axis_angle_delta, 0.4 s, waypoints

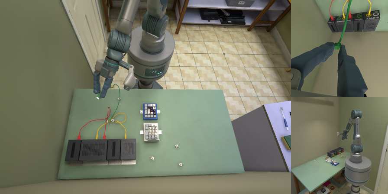R 418 -367 389, 51 -48 -72, 67 75 -2, 15. Base. Camera 762 -290 1039, -40 16 -90, 25 97 6

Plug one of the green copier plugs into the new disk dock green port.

position: 3.6 0.2 -15.3; rotation: 0.38 -0.17 0.91 13.1; gripper: 0.0
base: 0.0 0.0 0.0
